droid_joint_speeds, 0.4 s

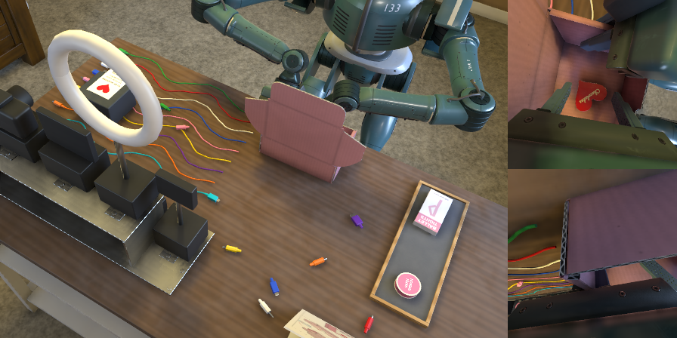R joints 91 38 -100 123 -129 81 -89, 473 -114 29, 58 -2 -82, 2 100 -1, 9. L joints 89 24 -89 96 -84 70 -20, 451 -20 42, 0 -38 -93, -100 2 -1, 74. Torso joints 245. Base. Camera 1312 189 1007, -57 -23 -79, -44 89 6

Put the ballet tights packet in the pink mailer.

[0.00, 0.00, 0.00, 0.00, 0.00, 0.00, 0.00, 0.93, 0.30, 0.46, 0.13, 0.41, 0.14, 0.29, 0.55, 0.32, -0.001, 0.000, 0.000, 0.000]
